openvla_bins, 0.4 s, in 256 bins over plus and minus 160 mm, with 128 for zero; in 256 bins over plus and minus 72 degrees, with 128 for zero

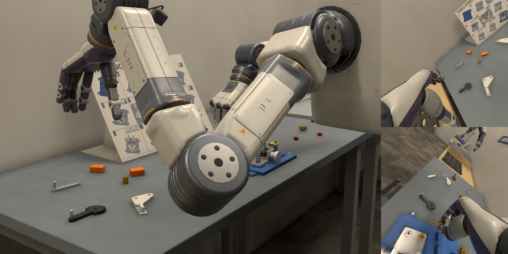R 107 16 1335, 1 97 24, -71 18 -68, 3, tips 15 33 125, 16 59 125, 6 44 70, -10 41 62, -22 39 56. L -175 -33 936, 2 97 24, 72 16 -68, 96, tips 15 12 123, 21 -106 124, 4 -106 125, -13 -107 122, -28 -104 102. Base. Camera 1233, -2 -97 -24

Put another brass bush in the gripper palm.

161 133 156 128 138 130 0 128 128 128 128 128 128 128 128 128 128 128 128 128 128 128 128 128 128 128 128 128 255 128 128 128 128 128 128 128 128 128 128 128 128 128 128 128 128 128 128
